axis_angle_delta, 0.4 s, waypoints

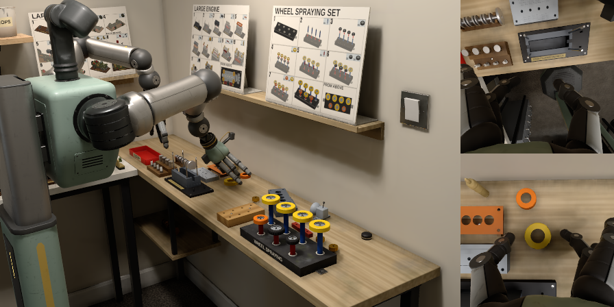R 636 98 42, 50 -1 -86, 0 -100 2, 78, tips 0 -48 145, 23 102 129, 0 47 147, -23 98 133. L 448 248 172, 13 -3 -99, -26 -97 0, 55, tips 0 37 145, 23 -101 131, 0 -36 147, -23 -103 129. Base. Camera -382 -1467 718, 52 80 -31, 83 -56 -5

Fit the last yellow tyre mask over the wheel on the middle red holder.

right position: -0.1 -0.2 -2.3; rotation: -0.71 0.69 0.14 0.1; gripper: 5.4; thumb: 0.0 1.2 0.0; index: 0.0 0.0 0.0; middle: 0.0 -1.4 0.0; ring: 0.0 0.5 -0.5
left position: 0.0 0.0 0.0; gripper: 5.6; thumb: 0.0 0.0 0.0; index: 0.0 -0.2 -0.2; middle: 0.0 0.0 0.0; ring: 0.0 0.1 0.1
base: 0.0 0.0 0.0
